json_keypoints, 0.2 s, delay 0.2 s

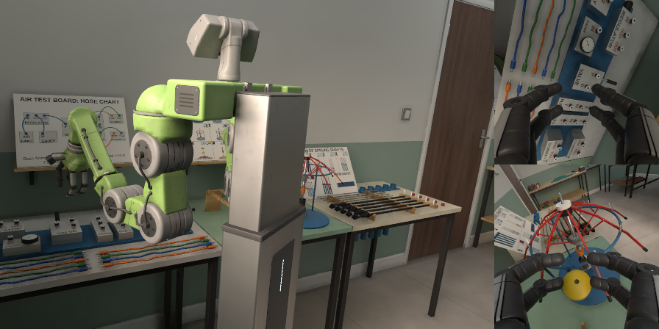R 176 -672 275, -60 -66 -44, -64 74 -23, 26, tips 18 -22 129, 18 20 129, -18 25 130, -18 -26 130. L 555 113 246, 37 -7 -93, 91 -16 37, 40, tips 18 28 147, 18 -28 146, -18 -28 147, -18 28 146. Base. Camera -540 883 639, 48 -85 -22, -86 -50 7
{"right": {"points": [248.7, -592.7, 328.4, 190.8, -689.3, 280.8, 161.4, -655.2, 270.1], "thumb": [18.4, -21.9, 129.0], "index": [18.4, 20.4, 128.7], "middle": [-18.4, 25.0, 130.2], "ring": [-18.4, -25.5, 130.0]}, "left": {"points": [510.7, 121.4, 356.9, 582.3, 108.6, 256.9, 527.6, 118.4, 234.4], "thumb": [18.2, 28.1, 146.6], "index": [18.4, -27.8, 146.3], "middle": [-18.4, -27.8, 146.6], "ring": [-18.4, 27.8, 146.3]}, "base": [0.0, 0.0, 0.000]}

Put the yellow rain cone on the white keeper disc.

{"right": {"points": [194.1, -654.4, 395.0, 133.1, -746.9, 343.5, 104.2, -712.1, 335.6], "index": [18.4, 20.0, 128.8], "middle": [-18.4, 20.4, 128.8], "ring": [-18.4, -21.5, 128.8]}, "left": {"points": [510.5, 121.5, 356.8, 582.1, 108.6, 256.7, 527.4, 118.4, 234.3], "thumb": [18.2, 27.9, 146.5], "index": [18.4, -27.9, 146.3], "middle": [-18.4, -27.9, 146.6], "ring": [-18.4, 27.9, 146.2]}, "base": [-0.1, -0.1, 0.000]}
